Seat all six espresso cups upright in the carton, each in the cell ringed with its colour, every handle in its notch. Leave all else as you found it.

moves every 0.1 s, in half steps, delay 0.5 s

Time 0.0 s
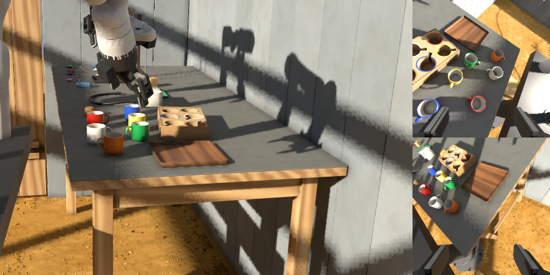C516 R460566565509581558577532444086e385464535 L423560704520580444433470432085e343462718

hold
L499508497502496501500
L496520494506488500500
L492536488513480501500
L490548483517472501500
L490552483519470501500
L489548485518472503500
L490544487516474504500
L492538488514478504500
L493534491514480504500
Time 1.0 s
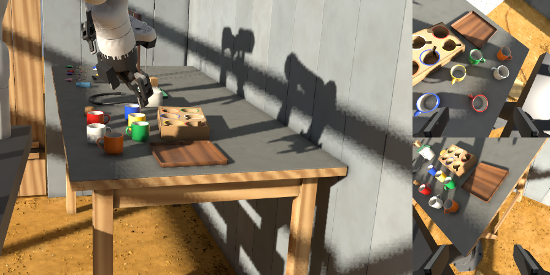C516 R460566565509581558577532444086e385464535 L422567702525584452441474424085e339462715

L491532490512482503500
L493530491510484502500
L495524491509486504500
L495524491508486506500
L494522493507486503500
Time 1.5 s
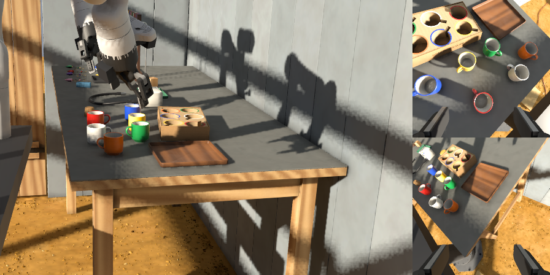C516 R460566565509581558577532444086e385464535 L420579699531590471462484409085e332461710

L494522493507488503500
L494522493507488503500
L496522494507488505500
L494522493507488505500
L495522491507488505500
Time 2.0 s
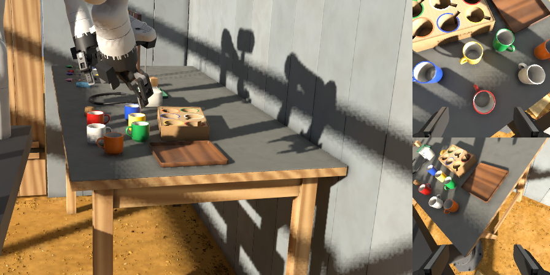C516 R460566565509581558577532444086e385464535 L418587696531594483477490403085e333461710

L492522492507488505500e524502488
L494522493507486505500
L496522494505488504500
L498514495504492502500
hold
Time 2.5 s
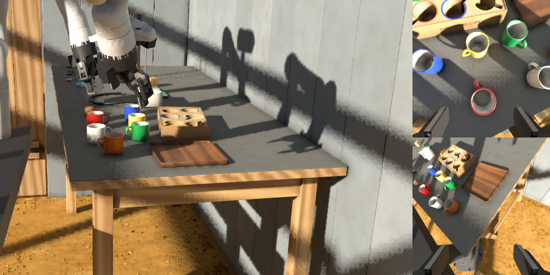C516 R460566565509581558577532444086e385464535 L417593694529595493489496401085e338462711

R500500500 L500498500
hold
L502502501
L506516500
L508530501
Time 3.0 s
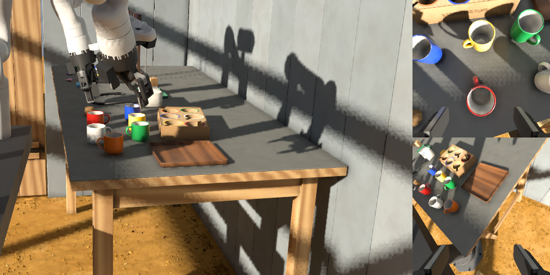C516 R460566565509581558577532444086e385464535 L415598692526597499498500400085e344462709

L506538500
L507538499500502500500
L504530500
L502518501
L500508500
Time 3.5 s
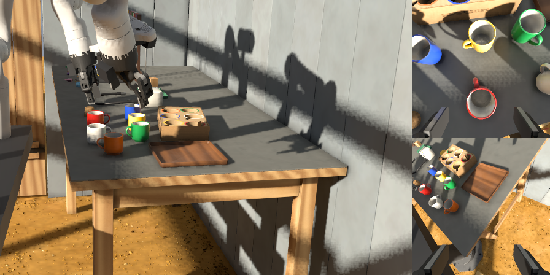C516 R460566565509581558577532444086e385464535 L416600693526597500499500400085e346462708

L500504500
hold
hold
L500498500500500500460
L500498500500500500460
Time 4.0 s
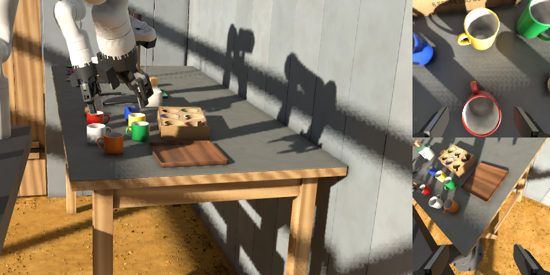C516 R460566565509581558577532444086e385464535 L418608693525597499498500400085e356464707

L500500500500500500460
hold
L500500500500500500460
L500500500500500500467
hold
hold
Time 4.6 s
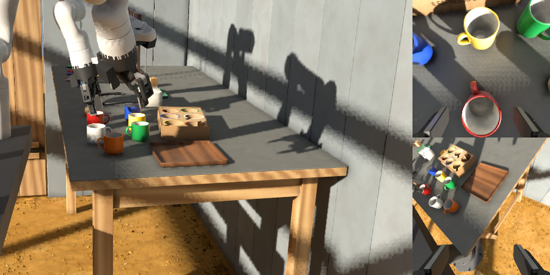C516 R460566565509581558577532444086e385464535 L418608693526597499498500400085e357465706

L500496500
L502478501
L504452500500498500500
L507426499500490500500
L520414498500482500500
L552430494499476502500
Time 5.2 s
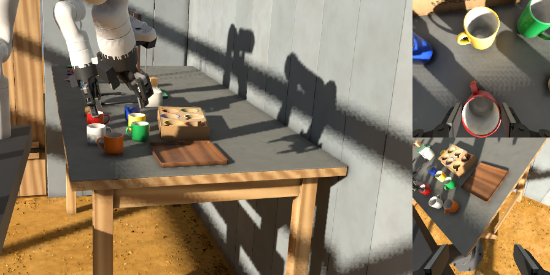C516 R460566565509581558577532444086e385464535 L418608693526597499498500400054e357465706

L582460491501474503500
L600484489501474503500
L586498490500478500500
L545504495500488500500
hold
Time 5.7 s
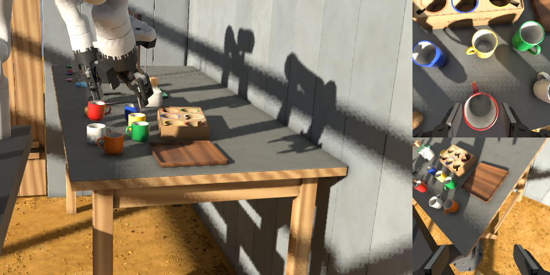C516 R460566565509581558577532444086e385464535 L420593692527596501505500400055e344462708

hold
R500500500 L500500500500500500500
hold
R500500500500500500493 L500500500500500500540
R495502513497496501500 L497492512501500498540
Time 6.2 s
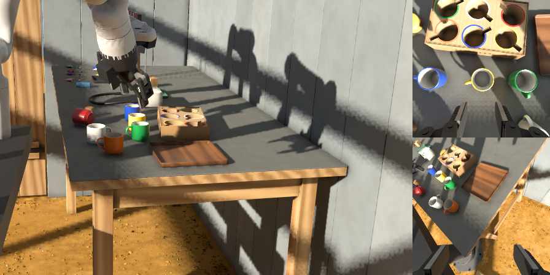C516 R460566565509581558577532444086e385464535 L440588690525597506525500403040e359465705

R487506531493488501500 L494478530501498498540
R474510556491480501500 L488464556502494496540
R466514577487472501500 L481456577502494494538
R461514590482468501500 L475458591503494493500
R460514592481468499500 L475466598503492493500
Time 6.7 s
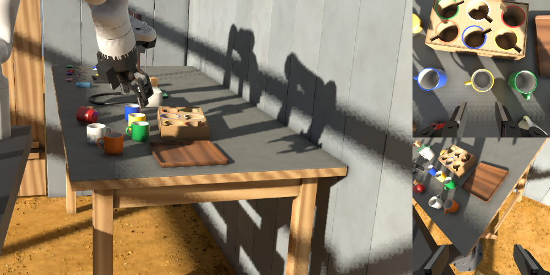C516 R460566565509581558577532444086e385464535 L440588690525597506525500403040e359465705

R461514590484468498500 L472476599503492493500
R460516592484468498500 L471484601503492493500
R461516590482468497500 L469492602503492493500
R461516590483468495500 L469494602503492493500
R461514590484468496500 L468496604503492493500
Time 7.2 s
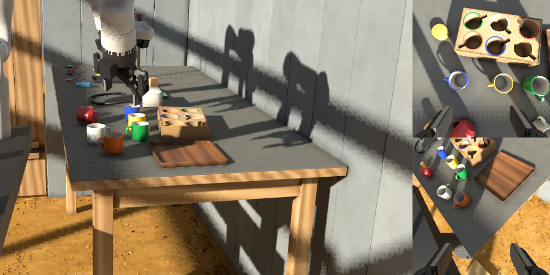C516 R453569582497586550587528458079e386464539 L436578707529595509529500404080e346462709

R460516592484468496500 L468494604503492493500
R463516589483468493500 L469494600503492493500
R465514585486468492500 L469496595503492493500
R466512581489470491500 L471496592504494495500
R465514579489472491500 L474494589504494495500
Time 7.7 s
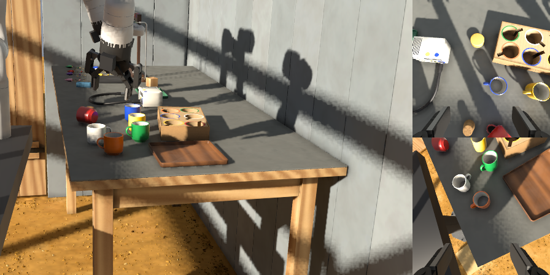C516 R442574607486594532596520483079e391465546 L428574735535593514536500407082e333461710

R466514577489472491500 L475496587503494493500
R466514581489472489500 L474498584503494493500
R465514589488470488500 L476496579502494494500
R462516590488468486500 L480496563502494496500
R462518590488468486500 L485498546502496496500
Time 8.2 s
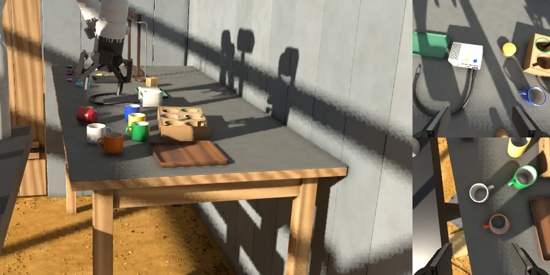C516 R432578631484598514598514510079e402469561 L420573762540590519542500409082e331461710

R462516590491466485500 L493500523
R464516591491466485500
R464516591491468485500 L501500498
R462518590492468484500
R462520590494468482500
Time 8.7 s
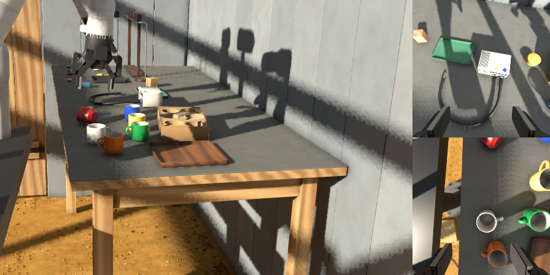C516 R423582655492600499593508537079e407478584 L413572784543587523547500412082e336462713

R464522591496468483500
R465526589496468483500
R464530587496466483500
R468536578496468483500
R477540566498474484500
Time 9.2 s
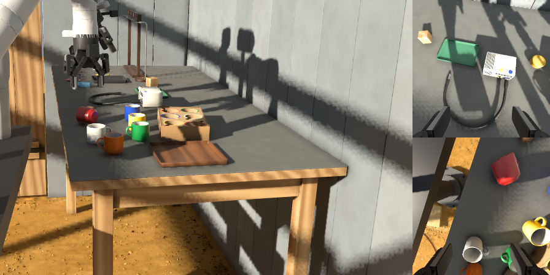C516 R412586680507599490577501564079e401492612 L412572787544587524548500412082e337462714

R482536549501480487500
R489528532501486492500
R498516516502492496500
hold
hold
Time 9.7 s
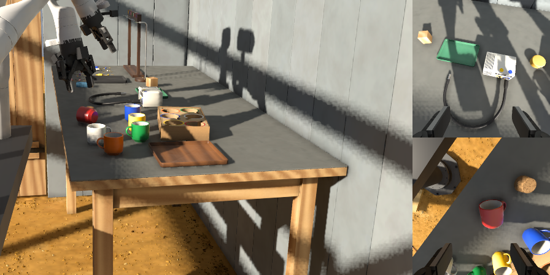C516 R402594704525596490554495584079e385512634 L413572787544587524548500412082e337462714

hold
hold
hold
R500510500
R502524501
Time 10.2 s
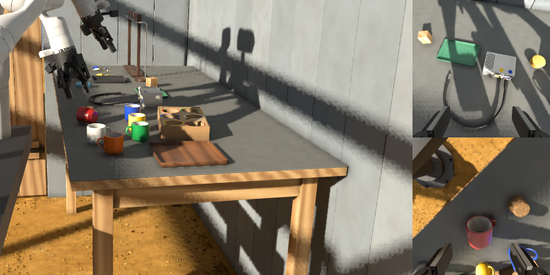C516 R399600712532594493543492590079e379520640 L413572787544587524548500412082e337462714

R503540499
R503548499
R502548501
R502542501
R502532501
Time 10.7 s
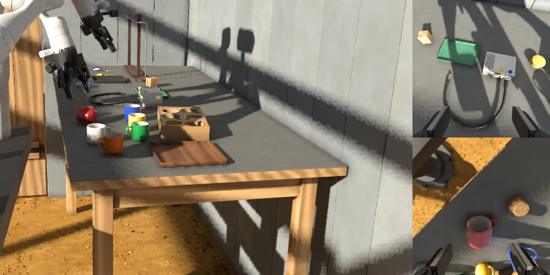C516 R400600712532594493543492590079e380519639 L413572787544587524548500412082e337462714

R499524502
R500512500
hold
hold
hold
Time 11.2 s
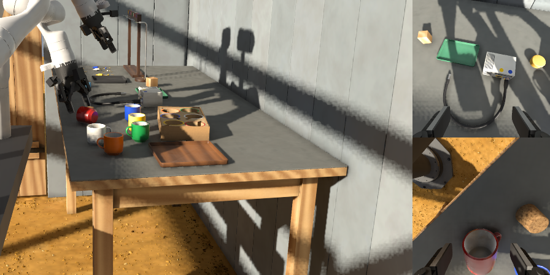C516 R400611712532594493543492590079e381522641 L413572787544587524548500412082e337462714

R498500499502500501462
hold
R500498500500502500500
hold
R500502500
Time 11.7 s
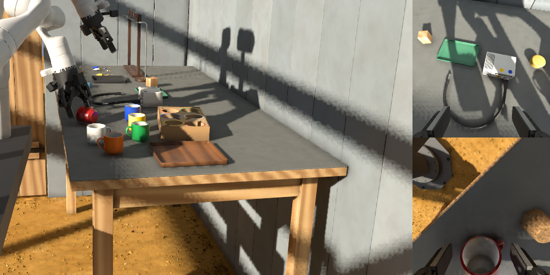C516 R400615712532594493543492590079e381523641 L413572787544587524548500412082e337462714

hold
R500498500
R500480500
R500456500
R501424503502502505500
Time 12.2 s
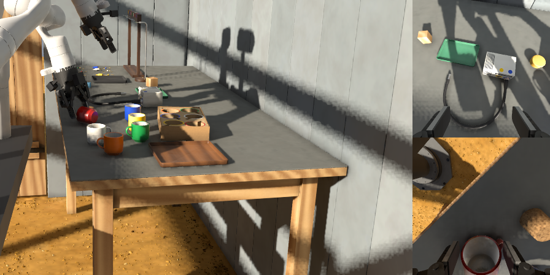C516 R400615712532595493544491589055e381523641 L413572787544587524548500412082e337462714

R503412499504504510500
R518410494509508519500
R532422490514512530500
R559448483515514532500
R576472479517514533500
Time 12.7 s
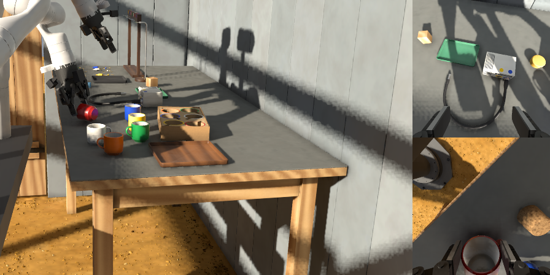C516 R400611712532595494544491589054e381521640 L413572787544587524548500412082e337462714

R584488476517514533500
R587492473519514532500
R587498473520512530500
R587500473520512530500
R587500473522514531500
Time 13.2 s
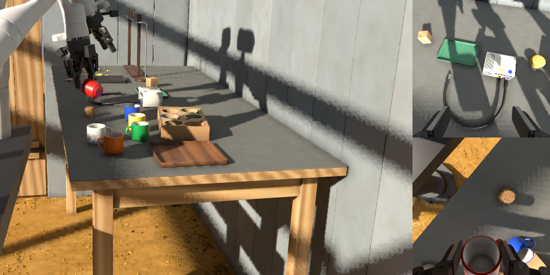C516 R407590710513599502553492584054e394510630 L412572787544587524548500412082e337462714

R587502473523514529500e597522423
R589500474523514527500
R587500473523514527500
R587500473525514528500
R587500473526514526500
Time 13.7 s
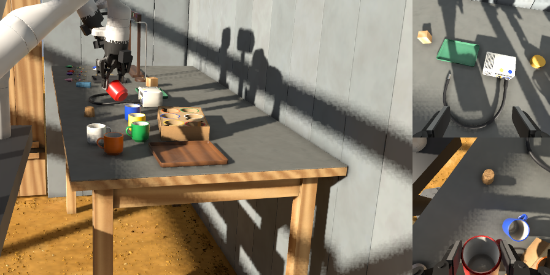C516 R430588703486597520565494576054e421506612 L413572787544587524548500412082e337462714

R587502473527514524500
R587500473527514524500
R587502473527512524500
R587502473528512522500
R585502473528514520500
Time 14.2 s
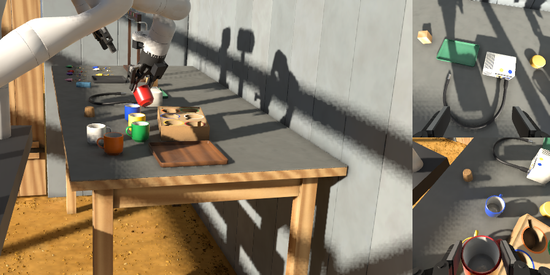C516 R454588696467584543576496565054e444515592 L413572787544587524548500412082e337462714

R582504474528514520500
R574514479527512518500
R559528483524510514500
R535534489517508511500
R515532495512506507500
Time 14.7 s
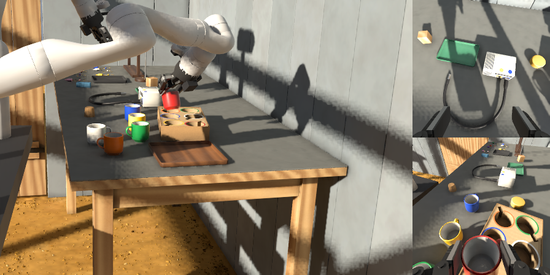C516 R478588688457561567584499555054e459533577 L413572787544587524548500412082e337462714

R503520503
hold
R500498500
hold
hold
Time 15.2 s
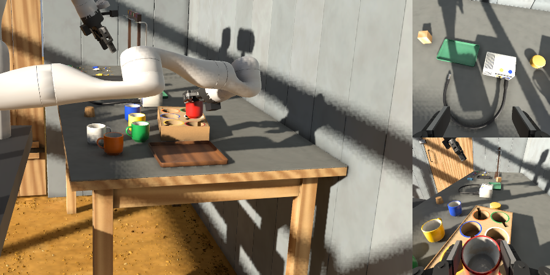C516 R496593682458537583589500545054e466555570 L413572787544587524548500412082e337462714

hold
R500506500
R501512498
R501520498
R500522500
